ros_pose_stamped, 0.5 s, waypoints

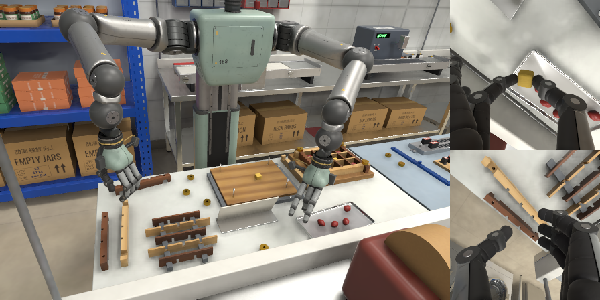R 519 -476 173, 0 0 -100, 64 76 0, 36, tips 0 -27 145, 23 26 147, 0 26 147, -23 26 147. L 629 88 77, 11 -17 -98, -59 79 -20, 18, tips 0 19 145, 23 -87 140, 0 -17 147, -23 -87 140. Base. Camera 1255 -424 713, -82 29 -50, 31 95 4
right_pose: {position: {x: 0.5190, y: -0.4762, z: 0.1735}, orientation: {x: -0.343, y: -0.939, z: -0.002, w: 0.000}}
right_gripper: {position: 0.0359}
right_thumb: {thumb_x: 0.0000, thumb_y: -0.0273, thumb_z: 0.1445}
right_index: {index_x: 0.0230, index_y: 0.0263, index_z: 0.1465}
right_middle: {middle_x: 0.0000, middle_y: 0.0263, middle_z: 0.1465}
right_ring: {ring_x: -0.0230, ring_y: 0.0263, ring_z: 0.1465}
left_pose: {position: {x: 0.6291, y: 0.0885, z: 0.0771}, orientation: {x: -0.313, y: 0.944, z: -0.097, w: 0.029}}
left_gripper: {position: 0.0182}
left_thumb: {thumb_x: 0.0000, thumb_y: 0.0187, thumb_z: 0.1452}
left_index: {index_x: 0.0230, index_y: -0.0874, index_z: 0.1403}
left_middle: {middle_x: 0.0000, middle_y: -0.0171, middle_z: 0.1469}
left_ring: {ring_x: -0.0230, ring_y: -0.0874, ring_z: 0.1403}
base: {forward: 0.0000, left: 0.0000, turn_left: 0.000}

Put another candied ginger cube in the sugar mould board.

right_pose: {position: {x: 0.5189, y: -0.4762, z: 0.1736}, orientation: {x: -0.343, y: -0.939, z: -0.002, w: 0.000}}
right_gripper: {position: 0.0355}
right_thumb: {thumb_x: 0.0000, thumb_y: -0.0275, thumb_z: 0.1445}
right_index: {index_x: 0.0230, index_y: 0.0260, index_z: 0.1465}
right_middle: {middle_x: 0.0000, middle_y: 0.0260, middle_z: 0.1465}
right_ring: {ring_x: -0.0230, ring_y: 0.0260, ring_z: 0.1465}
left_pose: {position: {x: 0.5398, y: 0.0456, z: 0.1262}, orientation: {x: 0.131, y: 0.986, z: -0.100, w: -0.013}}
left_gripper: {position: 0.0037}
left_thumb: {thumb_x: 0.0000, thumb_y: 0.0143, thumb_z: 0.1440}
left_index: {index_x: 0.0230, index_y: -0.0870, index_z: 0.1406}
left_middle: {middle_x: 0.0000, middle_y: -0.0093, middle_z: 0.1447}
left_ring: {ring_x: -0.0230, ring_y: -0.0870, ring_z: 0.1406}
